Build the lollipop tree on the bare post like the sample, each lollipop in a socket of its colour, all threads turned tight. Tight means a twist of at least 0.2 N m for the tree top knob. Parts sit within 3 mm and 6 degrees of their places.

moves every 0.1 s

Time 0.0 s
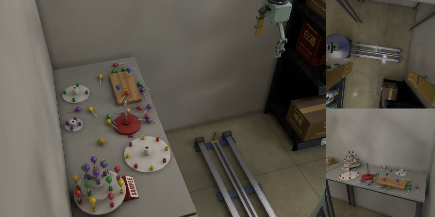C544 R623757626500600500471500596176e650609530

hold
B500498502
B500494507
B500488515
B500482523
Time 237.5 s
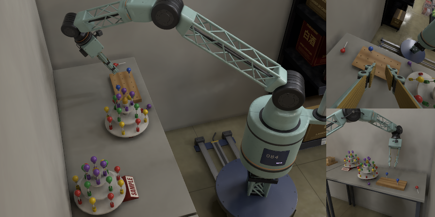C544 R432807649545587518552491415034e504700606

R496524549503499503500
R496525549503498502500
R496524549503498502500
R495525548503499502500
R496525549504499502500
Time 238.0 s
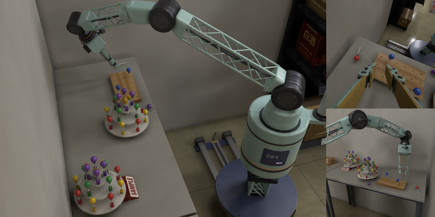C544 R430820675543588521553494415034e501714620

R496525549503499503500
R496524548503499503500
R496523546
R496519538
R497515529503499501500
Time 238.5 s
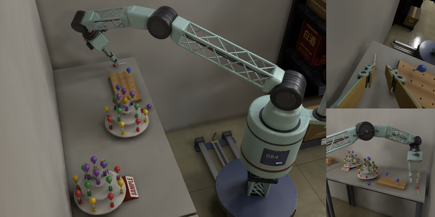C544 R428832700541588523553497415034e499732634

R498511518
R499508509502499501500
R499504504
hold
R499501500
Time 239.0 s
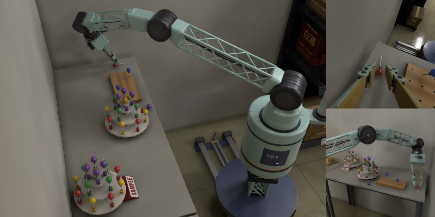C544 R427836705540588525554500416034e499736636

hold
hold
R500506500
R500513500
R500514500
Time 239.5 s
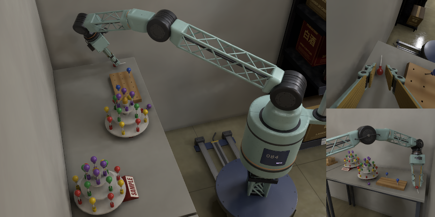C544 R427839705540588525554500416034e498737636

R500510500
R500506500
R500505500
hold
hold
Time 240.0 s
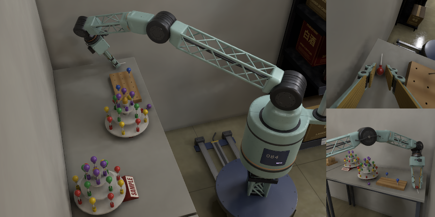C544 R427842705540588525554500416034e498738636

hold
R499500500500500500466
hold
hold
hold
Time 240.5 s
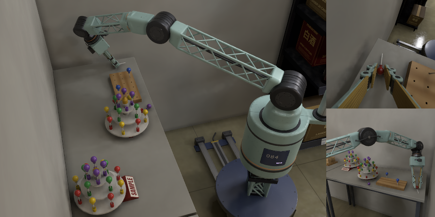C544 R427842705540588525554500416024e498739636

hold
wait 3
R501495500
R501488500
R506477497498499503500
R511470493495499505500
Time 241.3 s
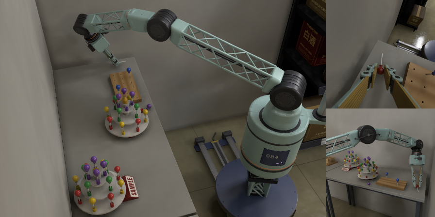C544 R428837705539589525555500416023e500732636

R517468488494499507500
R521474485493499507500
R524478481493499508500
R525480478492499508500
R527482473491499509500
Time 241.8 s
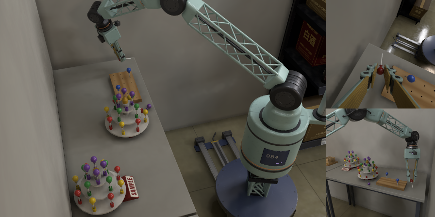C544 R440824696525595517557500418023e516696633

R527484470489498509500
R528484466488498511500
R529486463487498512500
R530487459486498513500
R528489457486497513500
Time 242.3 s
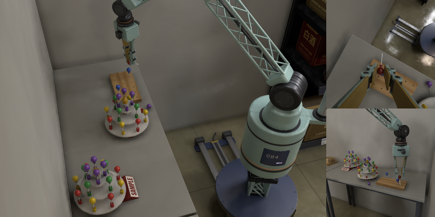C544 R455816676502600500562499421023e539666628

R526490457485497513500
R524492456485497513500
R522494456485497513500
R519494456486496513500
R517495457487496512500
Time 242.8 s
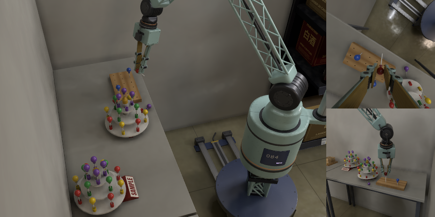C544 R469812652477595478567499425023e559650624

R515497456487497512500
R513498454486496512500
R511499453487496512500
R508500451487496512500
R505500448488496512500
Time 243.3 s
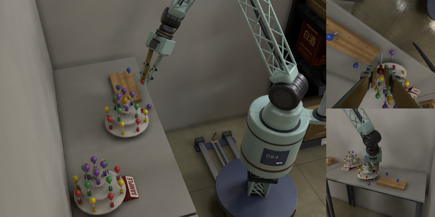C544 R477811626459581458571499429023e566645623

R501502449489497512500
R498503451490497510500
R495504461491497508500
R493504472493497506500
R493504483495498504500
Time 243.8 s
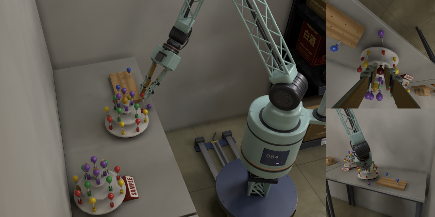C544 R477813603449567446573501432023e560648622

R494504490
R496502496
hold
R499500499500500501500
hold
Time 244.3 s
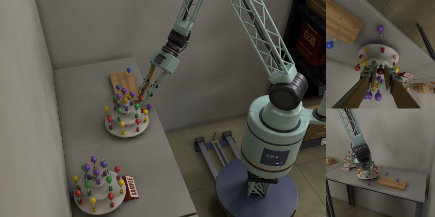C544 R475814600448565444574501432023e558650623

hold
hold
R500503500
R500507500
R500509500
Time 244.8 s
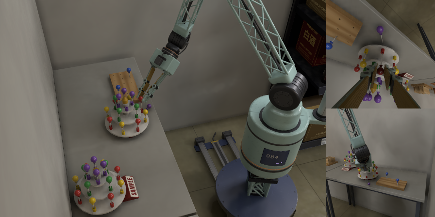C544 R475816600448564444574501432023e557651624

R500509500
R500509500
R500510500
R500508500
R500506500
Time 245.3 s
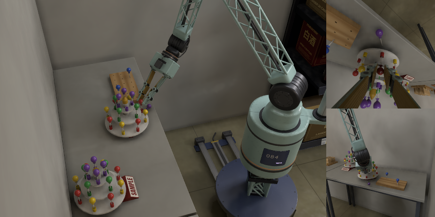C544 R475821600448564444574501432023e553655626

hold
hold
R500501500500500500510
hold
hold
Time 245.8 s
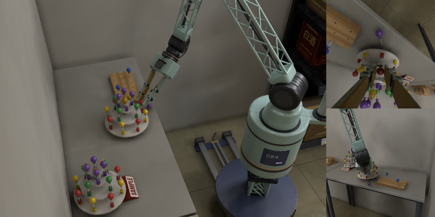C544 R475821600447564444574501432031e552655627

R500500500
hold
R500494500
R500487500
R501472500
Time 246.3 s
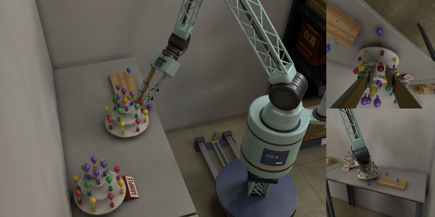C544 R475817600448564444574501432034e554654625

R501463502
R504474509501497499500
R507496517502494498500
R508523522503492497500
R509541523504490496500
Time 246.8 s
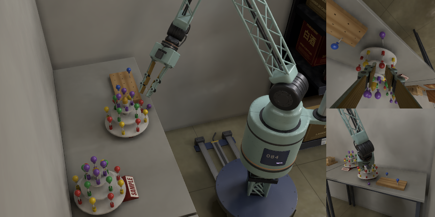C544 R478814608455568443580502440034e561649625

R507549522504490496500
R508546520504491496500
R506536514504494497500
R504526509504496498500
R503515505
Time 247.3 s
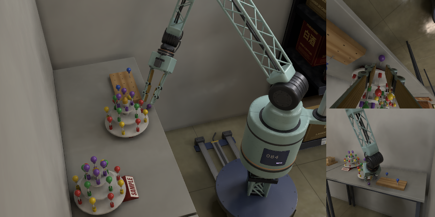C544 R481834616466573441587500451034e549664638

R501509502502500499500
hold
R500501500501500499500
hold
hold
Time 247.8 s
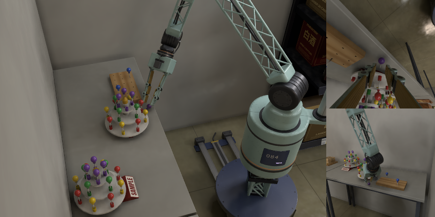C544 R482836616467574441587500451034e548665638

R500507499
R500513499
R500514500
R500509500
R500506500
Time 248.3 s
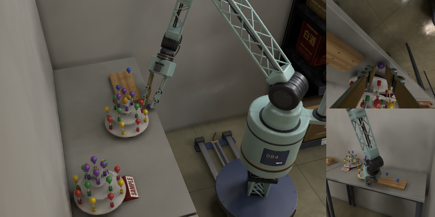C544 R482841616467574441587500451034e545669640

R500504500
hold
hold
R500500500500501500466
hold
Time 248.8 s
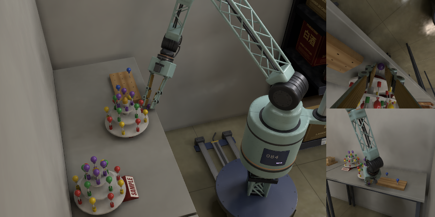C544 R482842616467574442587500450026e544669641

hold
hold
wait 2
R502496503
R504490506501499500500
R509479511504498500500
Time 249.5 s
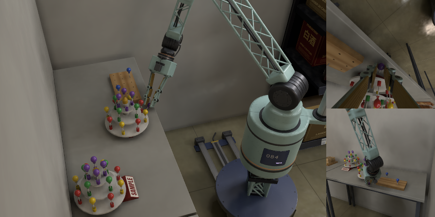C544 R482840617467574442587500451023e546667640

R512470513507497499500
R514463506511496498500
R512462496514494498500
R510463487516493497500
R508464481517493497500
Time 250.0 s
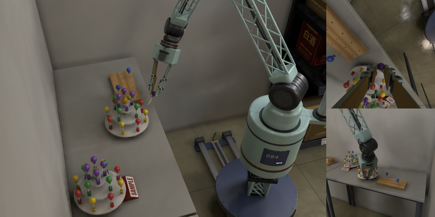C544 R489821618472585456591509459023e563647622

R504467477518492497500
R502468476518492497500
R499472477517493497500
R497474477516493497500
R495477478515493498500
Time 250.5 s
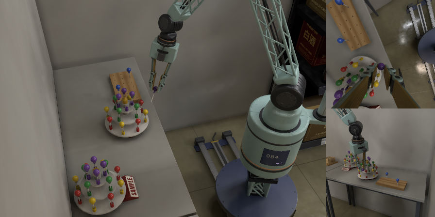C544 R490804606480597483596515475023e578632594

R495480479514494499500
R495482480513494499500
R494483480513494498500
R492482480514494498500
R490482478515494499500
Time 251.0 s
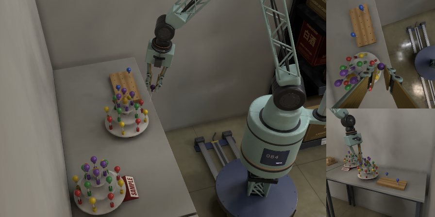C544 R487794595484598508598517491023e584628578

R487482477516494499500
R485482475517493498500
R482483475517493498500
R479485475517493498500
R475488476517492499500
